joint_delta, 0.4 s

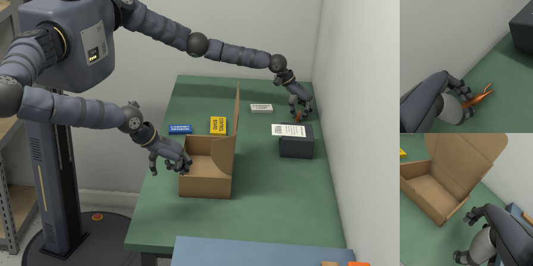R joints 102 66 -123 117 74 -32 26, 484 -224 934, -6 9 -99, 83 56 0, 62, tips 15 8 124, 23 85 126, 6 85 125, -10 40 66, -22 39 60. L joints 51 35 -32 39 48 -47 -4, 698 474 818, 0 0 -100, -99 -13 0, 13, tips 15 -31 124, 24 -58 126, 6 -59 125, -10 -41 58, -21 -40 53. Torso joints 723. Base. Camera 1040 -1336 1785, -33 80 -50, 92 39 2

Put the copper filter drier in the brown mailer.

R500500500500500500499501t500500500i500500500m500500500r500499500l500500500 L512550508625488396556488t502483495i498510497m499507497r500499498l500499499 B500500500
